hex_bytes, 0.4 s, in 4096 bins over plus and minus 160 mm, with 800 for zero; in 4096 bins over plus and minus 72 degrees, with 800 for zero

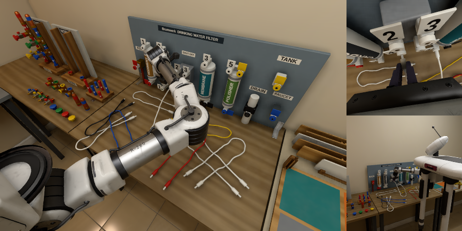R -21 524 722, 25 89 38, 84 -1 -54, 12. Base. Camera 684, -3 72 69, 100 4 0

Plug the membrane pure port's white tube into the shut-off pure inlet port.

8137FD80D800800800FFF800800800
